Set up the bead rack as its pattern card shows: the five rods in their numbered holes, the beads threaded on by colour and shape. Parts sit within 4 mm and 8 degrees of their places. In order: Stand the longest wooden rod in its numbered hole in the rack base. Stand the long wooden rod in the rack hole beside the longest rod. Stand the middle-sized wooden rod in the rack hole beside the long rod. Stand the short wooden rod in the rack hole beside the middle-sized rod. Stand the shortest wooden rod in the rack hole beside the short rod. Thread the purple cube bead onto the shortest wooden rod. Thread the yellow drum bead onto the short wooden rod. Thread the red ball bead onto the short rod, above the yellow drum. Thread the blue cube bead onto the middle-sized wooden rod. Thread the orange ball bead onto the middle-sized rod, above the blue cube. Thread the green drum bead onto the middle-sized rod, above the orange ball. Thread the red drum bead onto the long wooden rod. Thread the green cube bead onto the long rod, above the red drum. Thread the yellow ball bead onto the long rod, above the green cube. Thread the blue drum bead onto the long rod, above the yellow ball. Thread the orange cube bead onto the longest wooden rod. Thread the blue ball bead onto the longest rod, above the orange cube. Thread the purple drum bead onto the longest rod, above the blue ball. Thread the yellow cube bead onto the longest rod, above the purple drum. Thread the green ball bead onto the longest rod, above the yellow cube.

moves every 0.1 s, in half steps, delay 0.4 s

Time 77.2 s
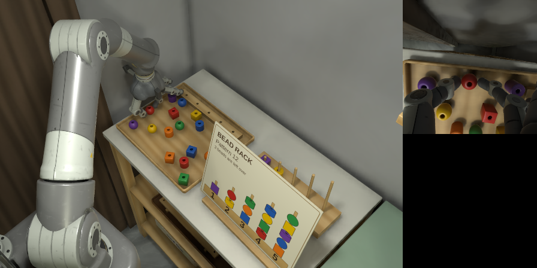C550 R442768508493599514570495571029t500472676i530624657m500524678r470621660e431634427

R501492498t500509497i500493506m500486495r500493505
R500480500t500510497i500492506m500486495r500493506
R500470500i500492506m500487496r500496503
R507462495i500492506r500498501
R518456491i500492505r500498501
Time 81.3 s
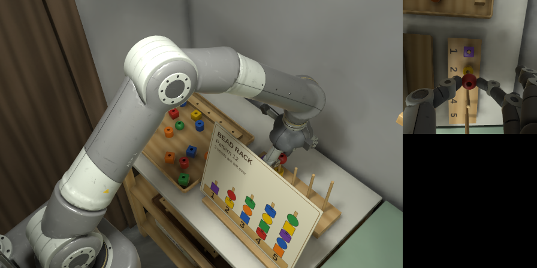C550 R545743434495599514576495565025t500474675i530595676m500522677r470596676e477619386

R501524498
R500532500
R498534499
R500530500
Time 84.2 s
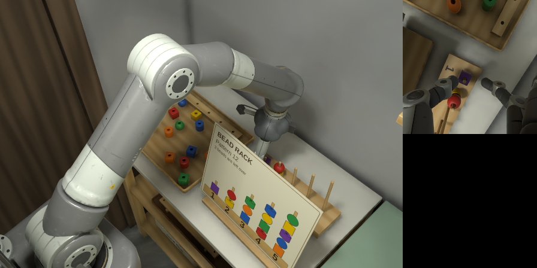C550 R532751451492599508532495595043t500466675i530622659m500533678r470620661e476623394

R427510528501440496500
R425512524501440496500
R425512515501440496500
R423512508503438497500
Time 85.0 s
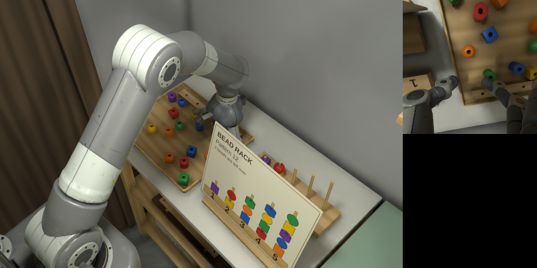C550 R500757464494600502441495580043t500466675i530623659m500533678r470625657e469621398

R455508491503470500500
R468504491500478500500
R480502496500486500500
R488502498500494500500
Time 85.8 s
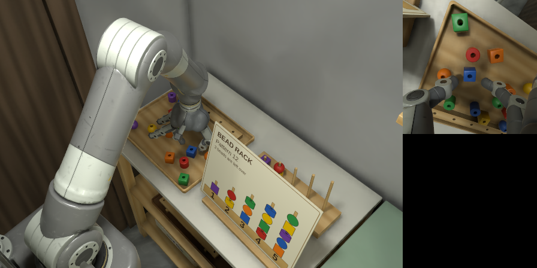C550 R479760461496600502408495540043t500466675i530623659m500533678r470625657e464617397

R500530500
R500530500m500495500
R500522500502500501500t500504500m500495500
R500512500m500495500
R500508500t500504500m500495500
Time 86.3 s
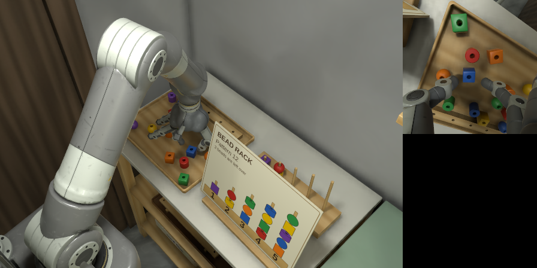C550 R479762461496600502409495540040t500467675i530623659m500530678r470625657e465619399

Rt500504500m500495500
Rm500495500
Rt500499501m500499500
Rt500502499i500502498m500495498r500499501
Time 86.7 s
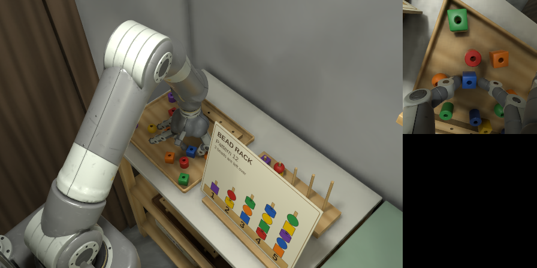C550 R479767461495600502409494540030t500471675i530622659m500524678r470625657e466621400

R500496500t500506498i500498502m500489496r500495504
R500492500t500509497i500494505m500486495r500492507
R500482500i500492507r500493506
R500472500t500510497i500492506r500492506
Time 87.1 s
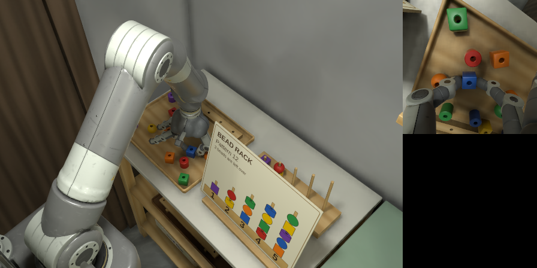C550 R479767461495600502409494540026t500473676i530622660m500522678r470625657e466621400

R504472501500502500500i500493505r500492506
R513476503500506500500i500494504r500492506
R536476510500518500500i500494504m500487495r500492505
R561470515500530500500
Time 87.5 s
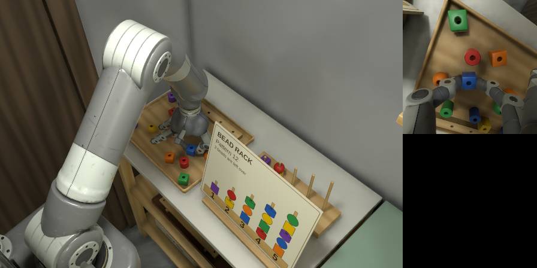C550 R479763461495600502409494540023t500474675i530613667m500520677r470616664e465618398

R587466518500544500500
R606464516499556502500i500498501r500496502
R614466510499562502500r500494503e515514507
R612468500500564500500e513512506
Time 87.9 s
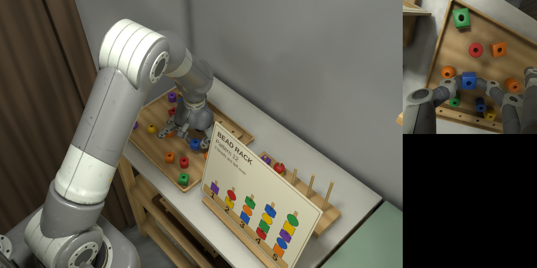C550 R486757463496600503415495552023t500474675i530606671m500520677r470606671e466617396

R606468489501566498500i500498501r500495502
R602470476498566499500i500497501r500496502
R598470465498566499500r500496502
R590470455501564498500i500497502r500497501
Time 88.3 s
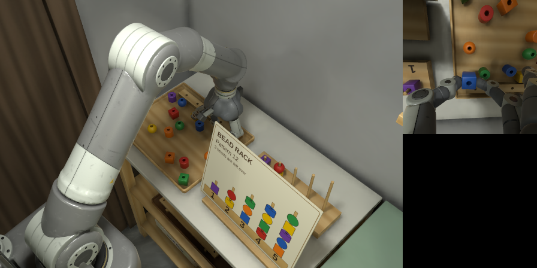C550 R511749466496600505447494585023t500474675i530604672m500520677r470600674e469620397

R583470442501564498500i500495502
R578470429500564500500
R571468419500566500500i500498501
R564468408498564499500i500498501
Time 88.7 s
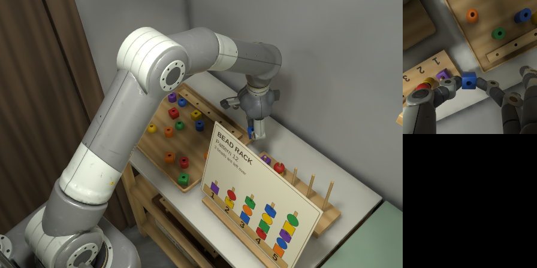C550 R532743458499600505495495600023t500474675i530601674m500520677r470596676e473621395

R555468400498562499500
R550470401500558500500
R535482417500546500500
R522494440500530500500
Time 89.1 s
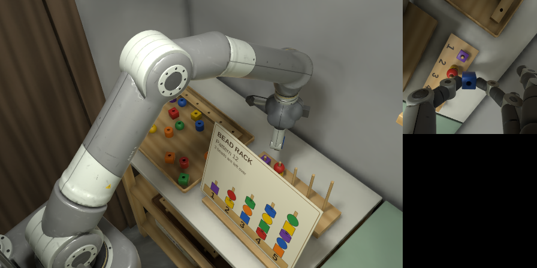C550 R548736440502600505544495589023t500474675i530597676m500520677r470595676e474619390

R510500469498516499500
R504504485497506500500
R502506494499502502500
R503506497
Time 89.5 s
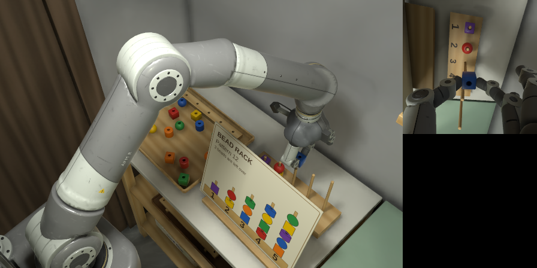C550 R556732422504600505573494568023t500474675i530595676m500520677r470595676e474616384

hold
R498502499498500499500
hold
R500500500
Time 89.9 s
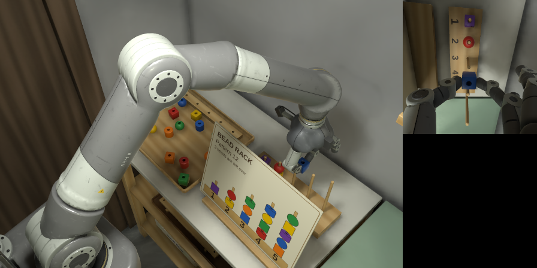C550 R557733420503600504575495566023t500474675i530595676m500520677r470595676e475616384

hold
hold
hold
hold
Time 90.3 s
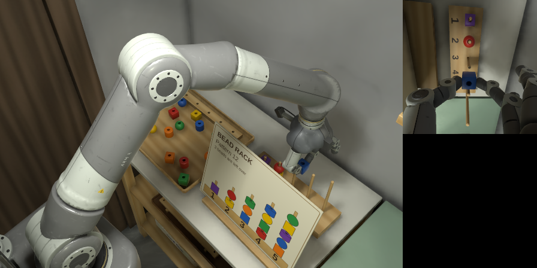C550 R557733420504600503575495566023t500474675i530595676m500520677r470595676e475616385

R491504511
R483510520
R486512517
R492510509
R497510503
R499512502
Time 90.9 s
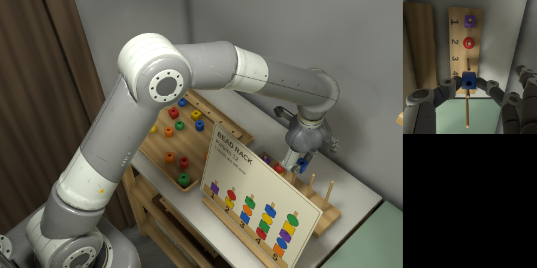C550 R555734422504600503575495566023t500474675i530595676m500520677r470595676e474616385

R500512500
R500514500
R500522500
R500532500
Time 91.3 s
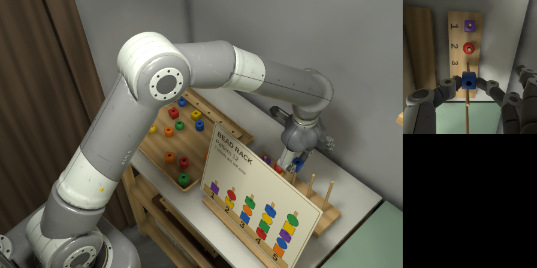C550 R554737424504600503575495566023t500474675i530595676m500520677r470595676e474617387

R500548500
R500562500
R499568502
R499564502
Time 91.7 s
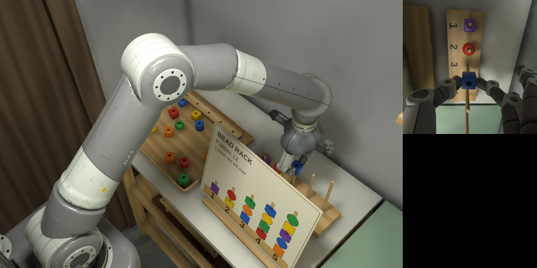C550 R554742424504600503575495566023t500474675i530595676m500520677r470595676e476619388

R498548499
R498532499
R500516500501500498500
R500506500
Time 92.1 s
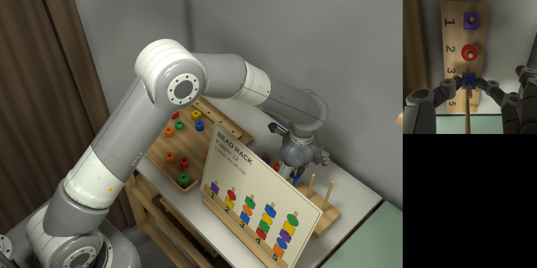C550 R554756424503600503575496566023t500474675i530595676m500520677r470595676e481625391

R500502500
hold
hold
hold
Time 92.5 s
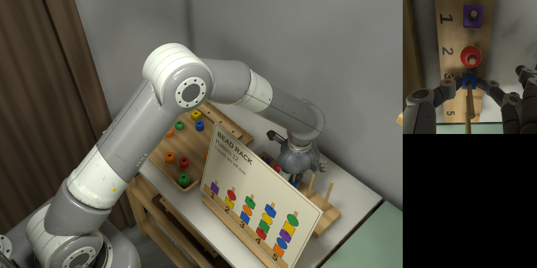C550 R554760424504600503575495566023t500474675i530595676m500520677r470595676e483627391

Rt500505498m500494498
R500502500t500501500m500499500
Rt500498500m500501500
R500500500t500497500m500502500
R500494500t500496500m500503500
R500488500t500492500i500508496m500510500r500509496
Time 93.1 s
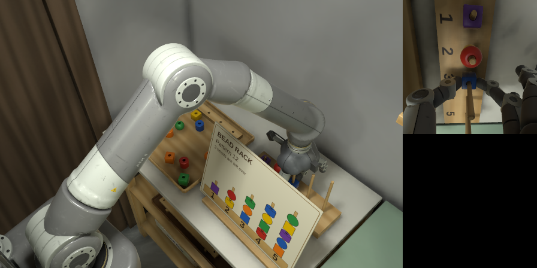C550 R554761424504600503575495566023t500474675i530595676m500521678r470595676e483627391

R500470500t500491500i500517491m500512500r500519490
R501450498t500494500i500522486r500520488
R501434498i500519487r500516489
R499430502r500512491
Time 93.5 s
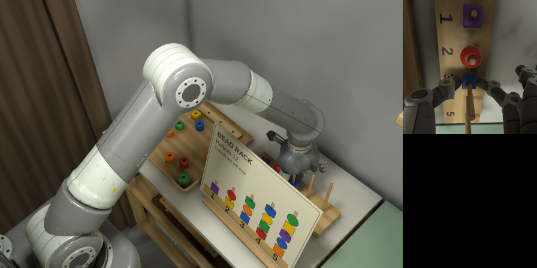C550 R554760424504600503575495566030t500471675i530595676m500524678r470595676e482626391

R496444507500502500500t500499500i500507494r500509493
R492464519500504500500i500504496
R477478546499510502500r500502498
R461480569499518502500
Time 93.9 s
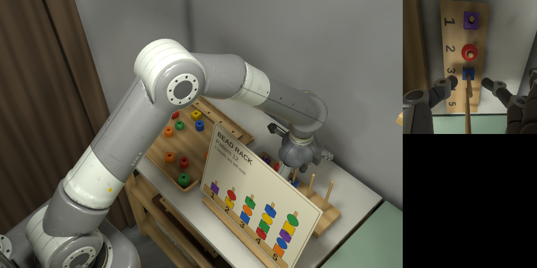C550 R554748424504600504575494566048t500464675i530619662m500535678r470617663e478620388

R442484585500522500500
R427486590500526500500r500503497
R414488584500528500500
R403488572500530500500
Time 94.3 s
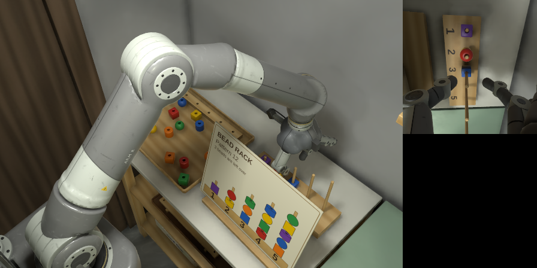C550 R551741431504600503579495561049t500463676i530624657m500535678r470624658e472618391

R393486556500530500500
R387488541500530500500e424476512
R383492524500528503500
R382498510500526503500
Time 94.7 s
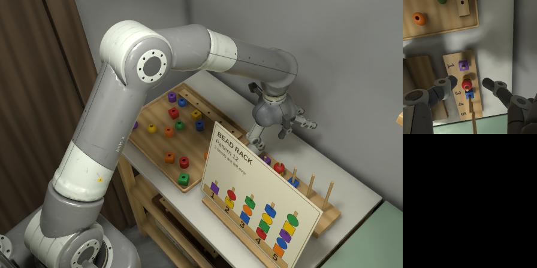C550 R534738449505600502590494543049t500463676i530624657m500535678r470622659e460616399

R403510500500522500500
R429528495500516500500
R455550494499510502500
R474566497
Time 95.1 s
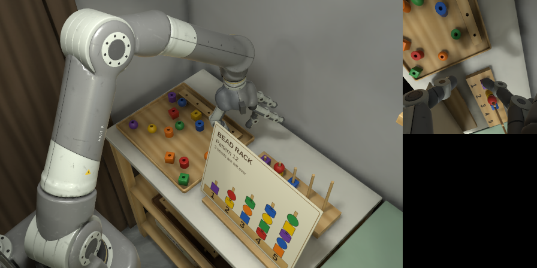C550 R508735457505600502598495522049t500463676i530624657m500535678r470622659e444610399

R487576500
R496578499
R500564500
R501544498
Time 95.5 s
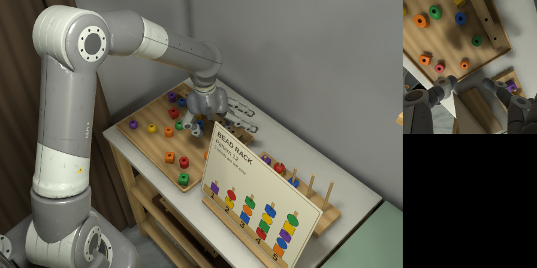C550 R494743456506600501599494511049t500463676i530624657m500535678r470622659e440611401

R500524500
R500512500
R501506498
hold
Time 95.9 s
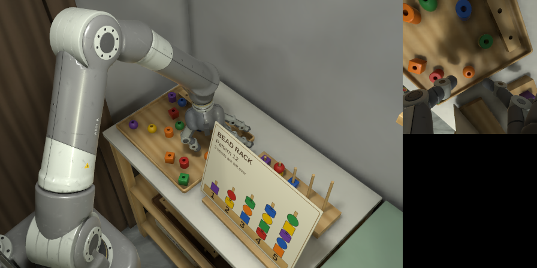C550 R493759456505600500599495511049t500463676i530624657m500535678r470622659e444617409

hold
R500498500500502500500
hold
hold
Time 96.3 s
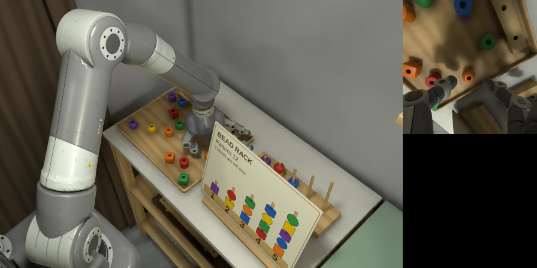C550 R493761456505600501599495511049t500463676i530624657m500535678r470622659e444618409

R500516500t500503500m500496500r500502498
R501530498t500504500m500495500
R501532498t500504500
R500522500t500504500m500495500
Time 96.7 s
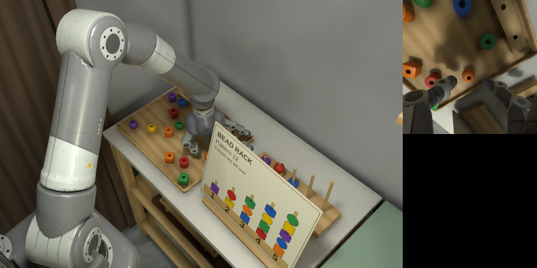C550 R493761456505600501599495510049t500463676i530624657m500535678r470622659e444618409

R500512500t500504500m500495500
R500506500t500504500m500495500
Rt500504500m500495500
Rt500504500m500495500
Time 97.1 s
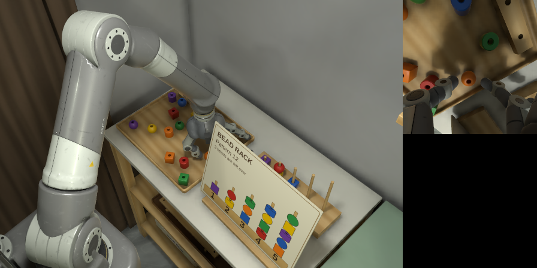C550 R493767456505600500599495510041t500466675i530624657m500530678r470621660e446621412

Rt500504500m500495500
Rt500501500m500500501
R500496500t500502499i500499501m500495498
R500492500t500506498i500495505m500489496r500499501
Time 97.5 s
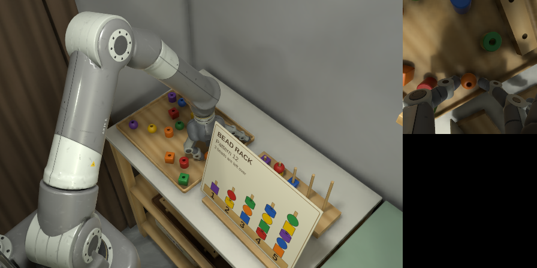C550 R493768456505600501599495510030t500471675i530624657m500525678r470621660e446621413

R500482500t500508497i500493506m500485494r500495504
R500468500t500508498i500493506r500492506
R500448500t500509498i500492506m500487496r500491506
R500430500i500492506m500488496r500492506
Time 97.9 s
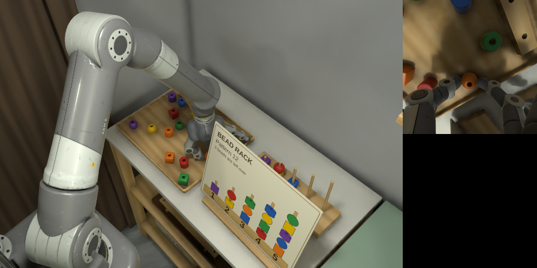C550 R493768456505600501599495510027t500472675i530624657m500522678r470621660e446621412

R503416500i500492506r500492505
R506410500i500492505r500492505
R517422501i500492505m500487496r500496503
R534442503r500495503
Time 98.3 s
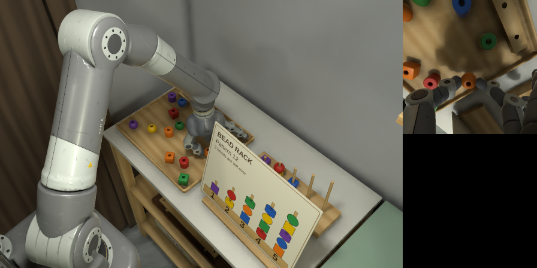C550 R493759456505600501599495510024t500473675i530615665m500521677r470612667e443615407

R561460505i500494503r500497501
R584470503r500501499
R600482493i500496502r500499500
R611492483500496500500i500496502r500496502
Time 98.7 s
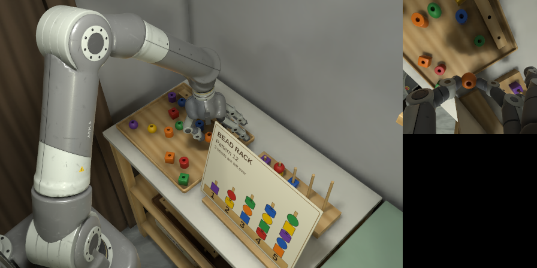C550 R496741456505600501599495510024t500474675i530605671m500521677r470605672e441609399

R613498472500488500500
R608498458501476498500
R599498445501466498500i500497501r500497501
R591498433501458498500
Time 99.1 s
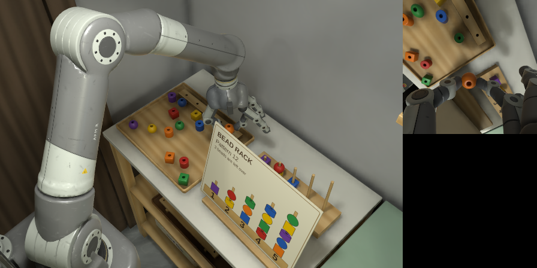C550 R515735456505600501599495510024t500474675i530600674m500521678r470602673e451613401

R584498422501456498500
R575496414500458500500i500499500r500498501
R557496420500464500500
R542498431501472498500
